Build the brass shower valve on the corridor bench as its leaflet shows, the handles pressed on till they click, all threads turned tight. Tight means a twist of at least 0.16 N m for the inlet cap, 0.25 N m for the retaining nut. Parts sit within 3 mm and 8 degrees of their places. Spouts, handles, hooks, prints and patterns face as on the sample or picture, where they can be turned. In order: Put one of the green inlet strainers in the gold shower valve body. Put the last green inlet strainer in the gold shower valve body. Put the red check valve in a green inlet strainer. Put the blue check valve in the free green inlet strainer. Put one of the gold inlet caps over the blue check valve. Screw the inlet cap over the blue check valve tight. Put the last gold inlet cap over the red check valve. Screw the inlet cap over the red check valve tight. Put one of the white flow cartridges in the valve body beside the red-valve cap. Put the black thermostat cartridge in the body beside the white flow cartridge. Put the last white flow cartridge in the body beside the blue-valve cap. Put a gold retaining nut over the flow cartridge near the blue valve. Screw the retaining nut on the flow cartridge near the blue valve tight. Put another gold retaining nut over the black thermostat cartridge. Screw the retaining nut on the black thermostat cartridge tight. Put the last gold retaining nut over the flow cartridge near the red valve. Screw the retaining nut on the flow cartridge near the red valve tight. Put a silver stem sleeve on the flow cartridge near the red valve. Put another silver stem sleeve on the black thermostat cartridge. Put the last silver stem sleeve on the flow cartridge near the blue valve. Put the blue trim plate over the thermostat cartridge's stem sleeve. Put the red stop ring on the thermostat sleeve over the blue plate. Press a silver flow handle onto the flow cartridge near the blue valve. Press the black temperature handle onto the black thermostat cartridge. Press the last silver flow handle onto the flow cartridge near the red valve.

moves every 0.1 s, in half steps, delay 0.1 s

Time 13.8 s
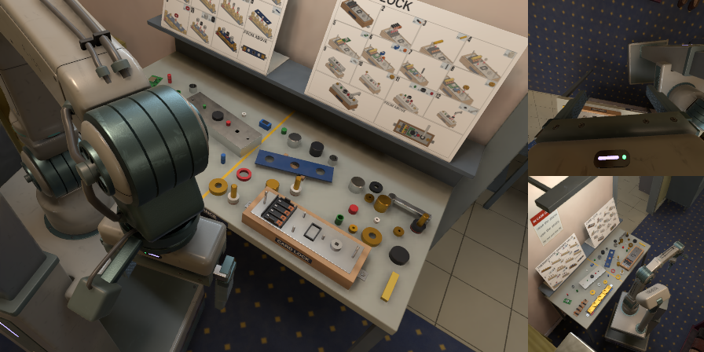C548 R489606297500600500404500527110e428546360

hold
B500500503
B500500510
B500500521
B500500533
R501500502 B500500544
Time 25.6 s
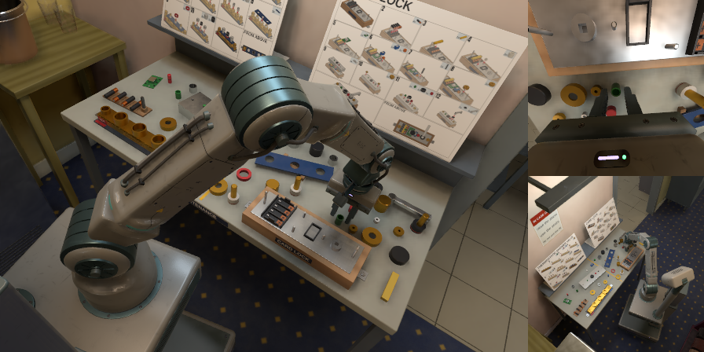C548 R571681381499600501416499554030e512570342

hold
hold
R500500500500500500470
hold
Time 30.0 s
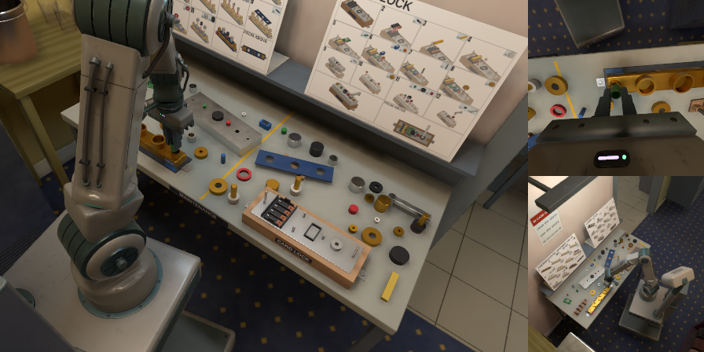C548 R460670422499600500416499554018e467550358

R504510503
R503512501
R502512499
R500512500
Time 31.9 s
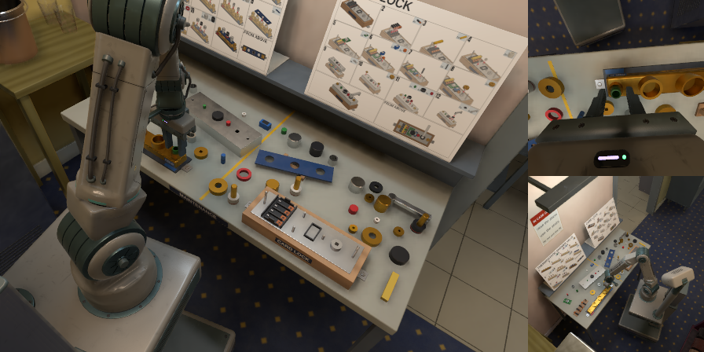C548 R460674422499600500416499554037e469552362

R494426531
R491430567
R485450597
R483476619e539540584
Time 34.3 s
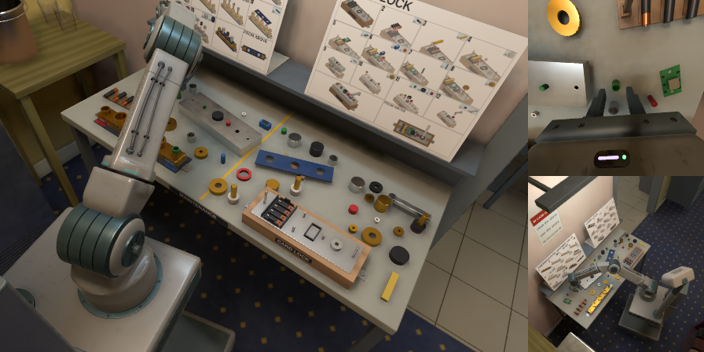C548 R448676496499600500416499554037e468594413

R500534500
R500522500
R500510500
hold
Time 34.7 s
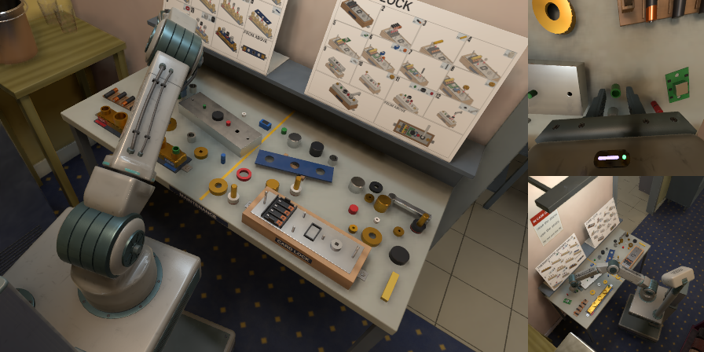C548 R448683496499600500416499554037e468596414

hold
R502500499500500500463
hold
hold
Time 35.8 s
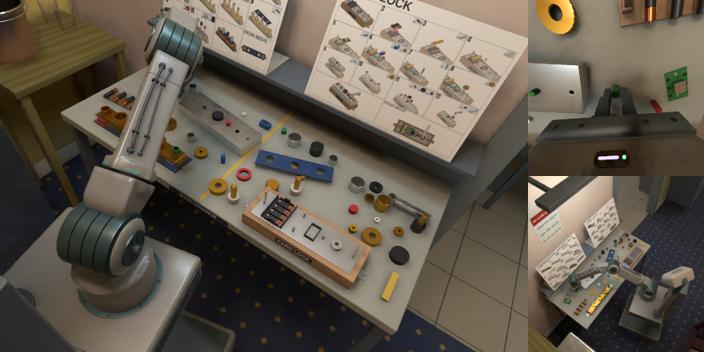C548 R448680496499600500416499554018e468595413

R472390479e489450472
R449396462
R424426441
R403460428
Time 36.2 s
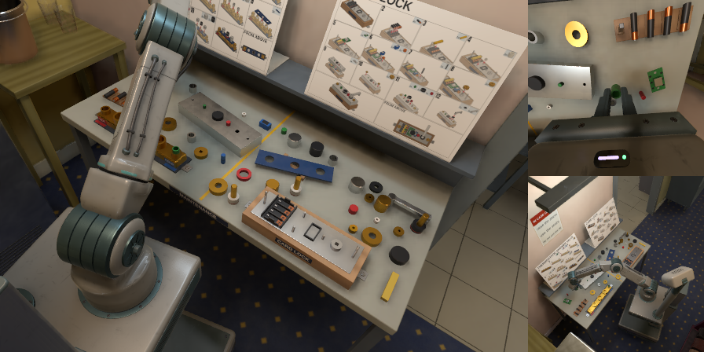C548 R443659492499600501416499554018e465585407

R392486420
R391496418
R394504419e467464468
R398514422
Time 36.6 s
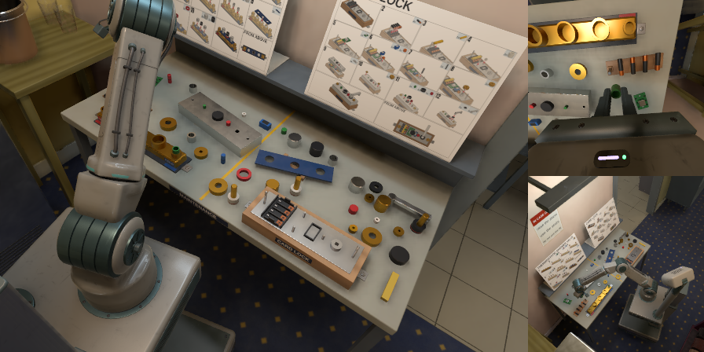C548 R422654476500600501416500554018e458572398

R411542433
R429566445
R459572468
R483560486
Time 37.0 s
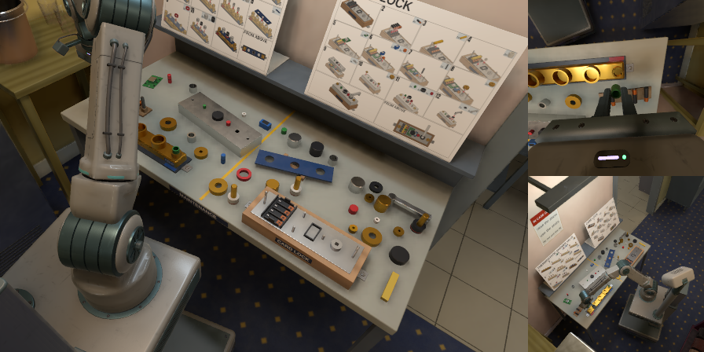C548 R404662462500600500416500554018e451569395

R499534498
R500514500
R501502502
hold
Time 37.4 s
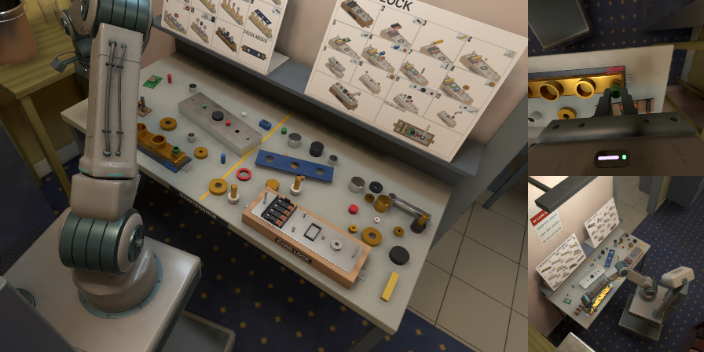C548 R402670460499600500416499554018e450571398

hold
hold
R501500497
R500504500
R500510500
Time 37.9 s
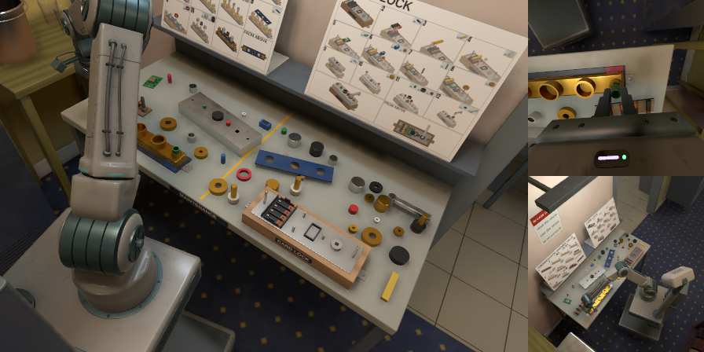C548 R402670460499600500416499554018e450571398

R500512500
R499512498
R500510500
R500512500
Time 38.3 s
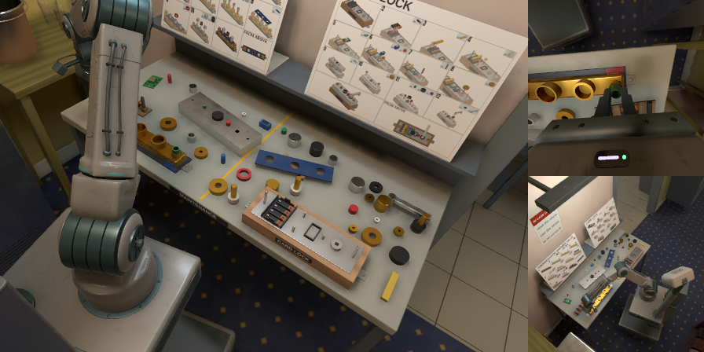C548 R402672460499600500416499554018e450572398

R500512500
R502512499
R502508499
hold
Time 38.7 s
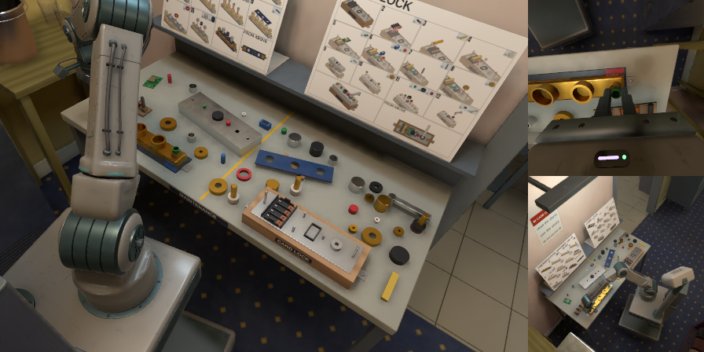C548 R402675460499600500416499554018e449573399

R500500500
hold
R500500500500500500519
hold
hold
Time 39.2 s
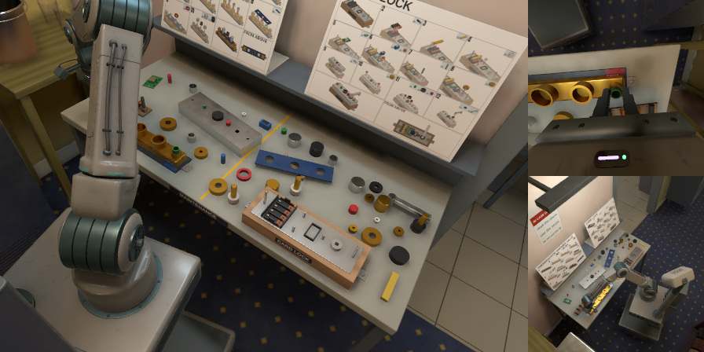C548 R402675460499600500416499554036e449573399

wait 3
R500486500
R501468502
R508440514e511486487
R518422529502500499497e514488488
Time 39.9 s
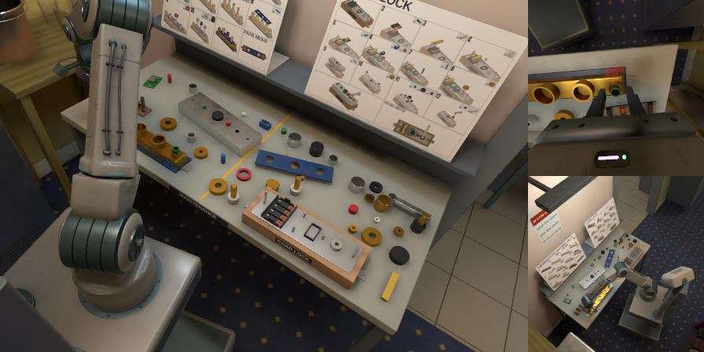C548 R402673460499600500416499554037e449572398

R539430558504500495500e514502501
R555452584506500494500
R567478605508500493500
R571494609509500495500
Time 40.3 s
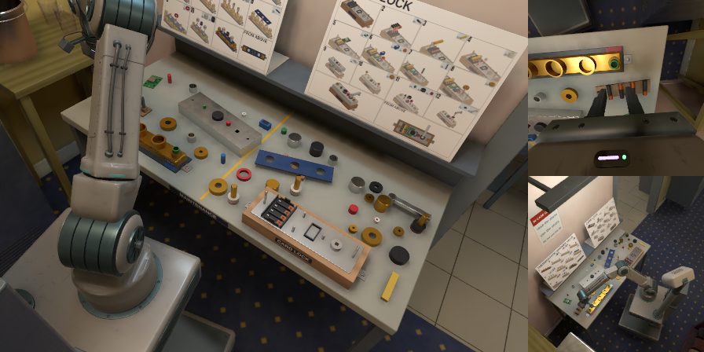C548 R409659471502600503416500553034e452572399

R570500607509500495500
R569502608511500494496
R569508608510500492500
R567520605510500492500
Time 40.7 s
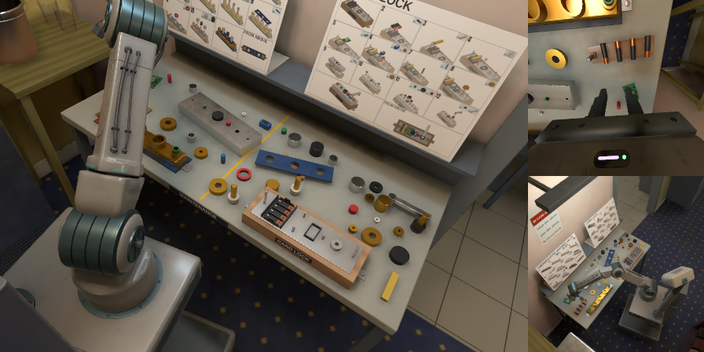C548 R423658494505599509416500554030e453583408

R557546592
R546568571505500497500
R527570545505500497500
R513556523
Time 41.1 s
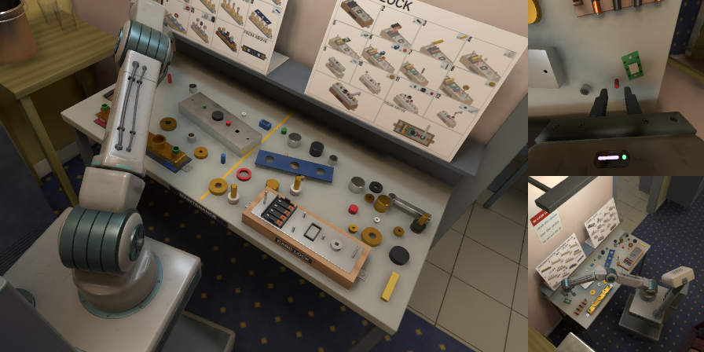C548 R435667512508599513416500554030e451602419

R502530508
R501514502
hold
hold
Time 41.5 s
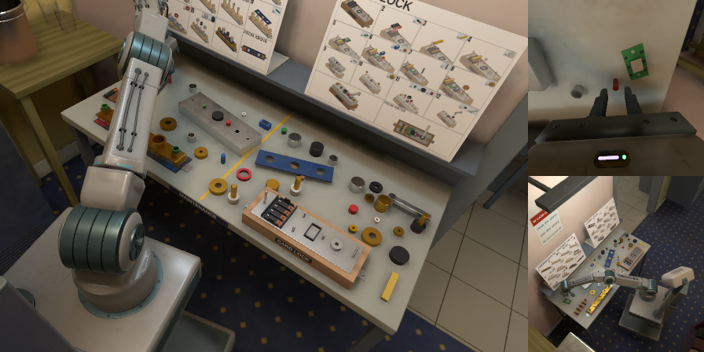C548 R437675515509599514416500554030e450607421

hold
R503506501
R503512501
R504522503
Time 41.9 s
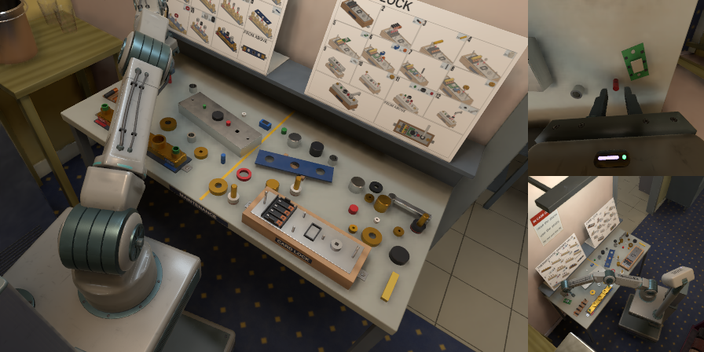C548 R437675515509599515416500554030e450607421

R502528504
R502526504
R502518504
R501508502
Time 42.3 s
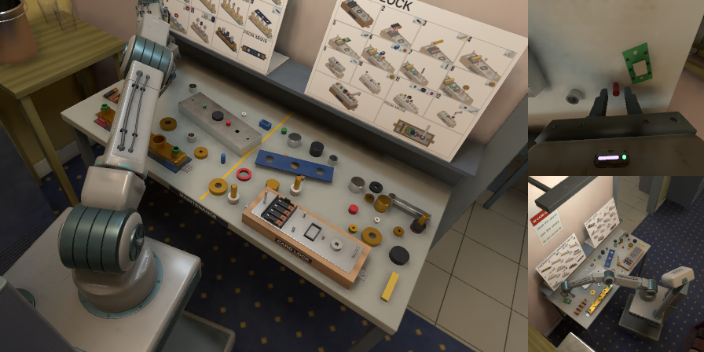C548 R437680516509599514416500554030e451610422

hold
hold
R502500499500500500470
hold
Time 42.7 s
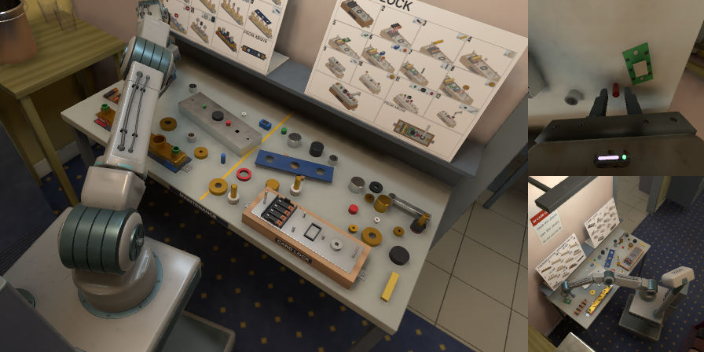C548 R437681516509599514416500554030e451611422

hold
R500498500
hold
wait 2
R499488498e506498499
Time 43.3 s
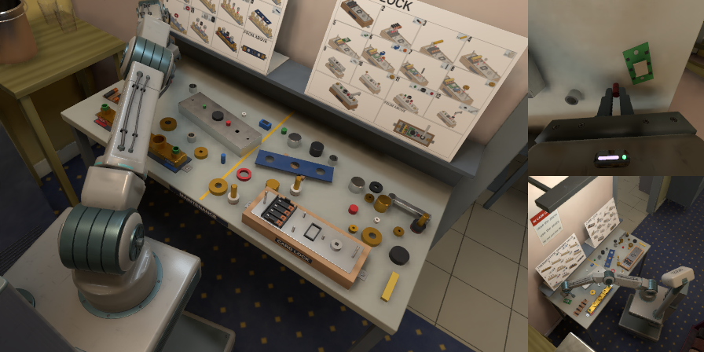C548 R438681516509599514416500554012e451611422

R497472495
R494442489
R489418483
R478404469
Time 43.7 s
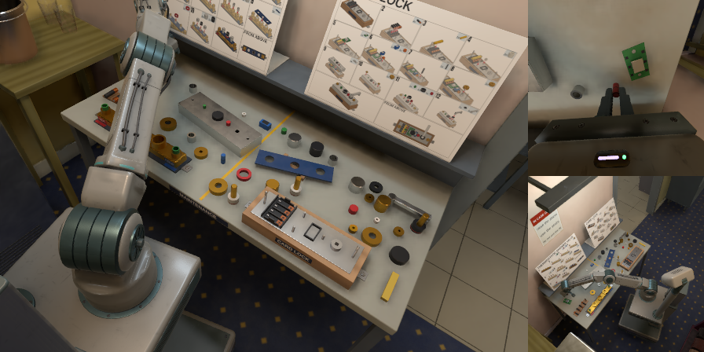C548 R437673515509598515416500554012e451608421

R468402454
R456416433
R447438415
R440468403498500501500e507410439
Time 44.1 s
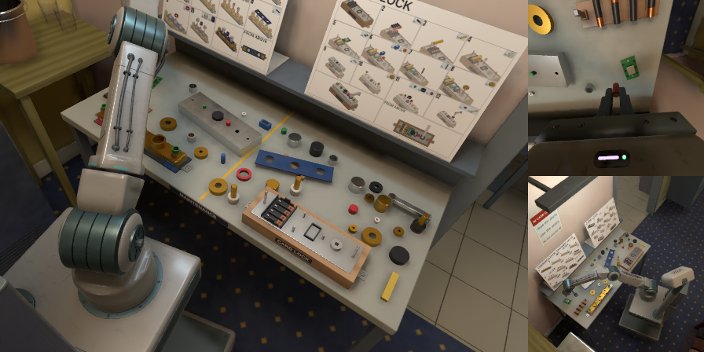C548 R429655504509598515416500554012e451591414

R437488398
R437500398
R433500395
R431504396
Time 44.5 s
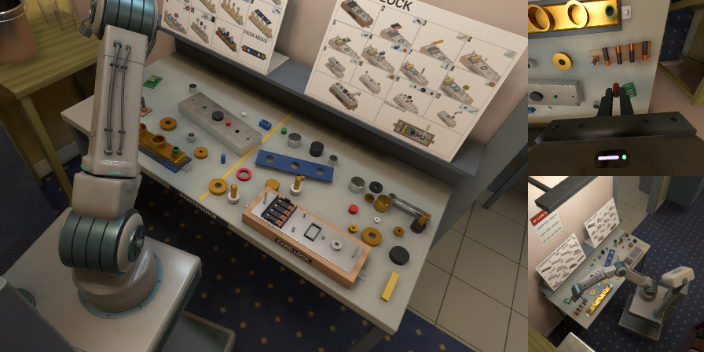C548 R417652483509598515416500554012e451574400

R435512399
R446534414e485474469
R455554431
R475560459
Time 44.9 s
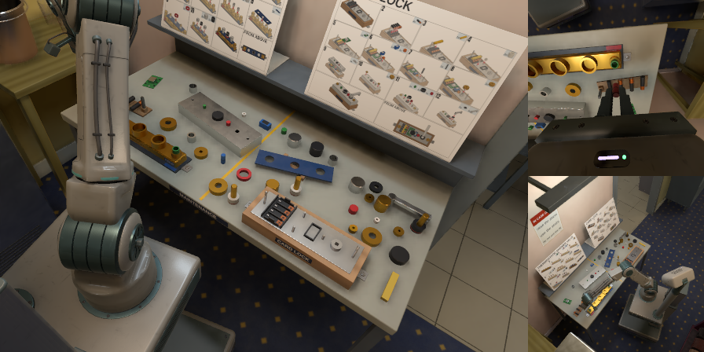C548 R404657464509598515415500553012e447565390

R488550482498500501500
R498530496
hold
hold
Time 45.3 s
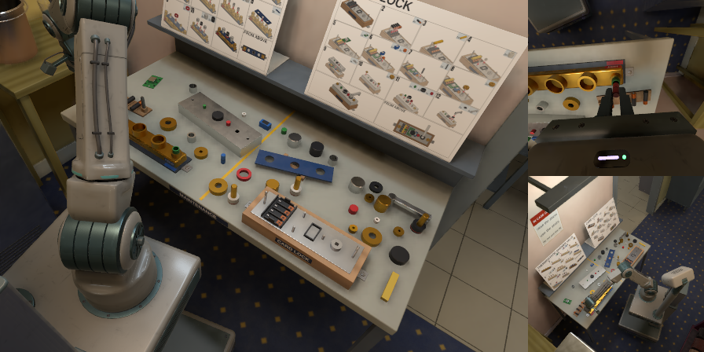C548 R402666460509599514416500554012e445566391

R500500500
hold
hold
hold
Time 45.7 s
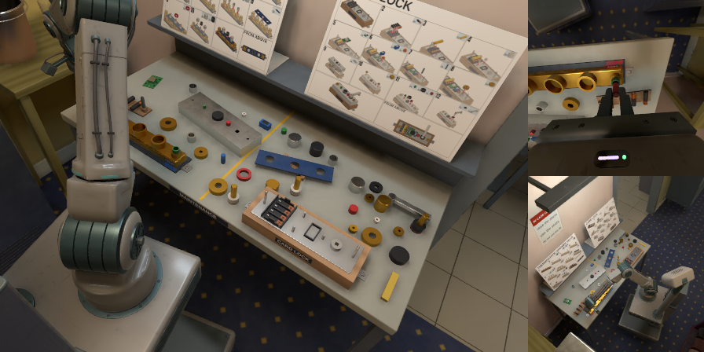C548 R402666460509599514416500554012e445566392

hold
R500504500
R500508500
R502512499
R502512499
R500512500
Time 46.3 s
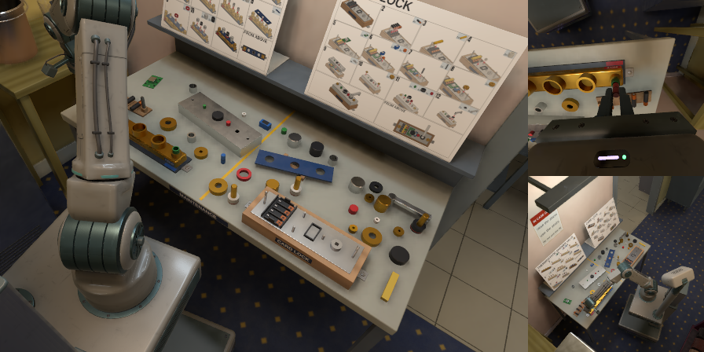C548 R402667460509599514416500554012e445566392

R500512500
R500512500
R500512500
R500512500
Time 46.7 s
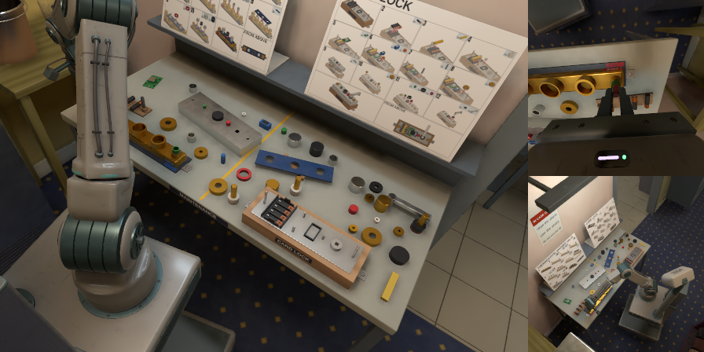C548 R402670460509599514416500554012e445567393

R502512499
R502512499
R500508500
hold
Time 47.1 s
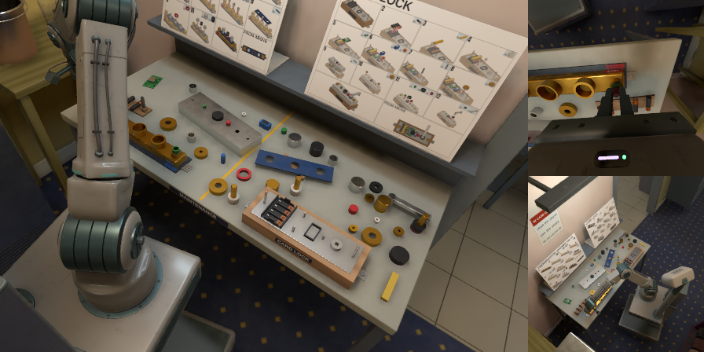C548 R402672460509599514416500554012e445568394

hold
hold
R500500500500500500519
hold
hold
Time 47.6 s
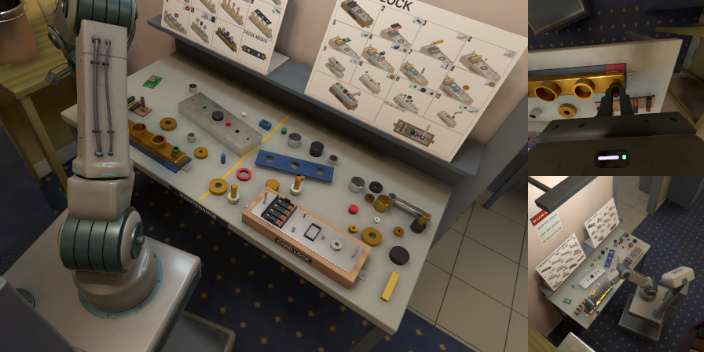C548 R402673460509599514416500554023e444568394

hold
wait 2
R500484500
R504466498
R523442492498500501500
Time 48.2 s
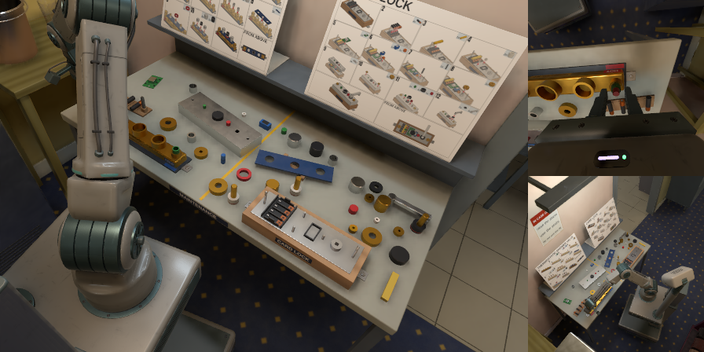C548 R402671460509599514416500554031e444568394

R549430482
R583442468496500502500
R608466456495500503500e558460436
R623488453493500504500
